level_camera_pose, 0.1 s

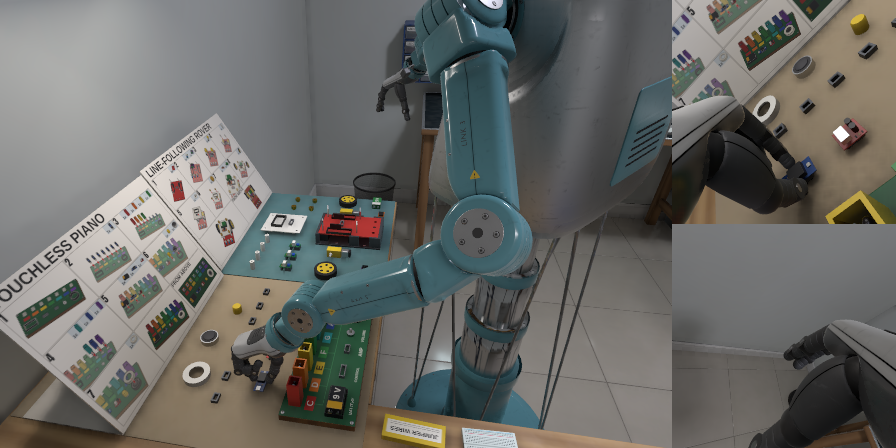R 166 413 1303, 0 100 0, -62 0 78, 96, tips 15 -12 123, 21 106 124, 4 106 125. L -149 648 522, 0 100 0, 98 0 -18, 6, tips 16 -32 124, 16 -61 125, 6 -44 74. Base. Camera 668, -1 53 85, 100 2 0
R541603576500600500438500578096t500500500i500500500m500500500 L463662381500600500598500482006t500500500i500500500m500500500 B500500500

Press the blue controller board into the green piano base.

L463662381500600500598500482005t499502500i500504500m500500499
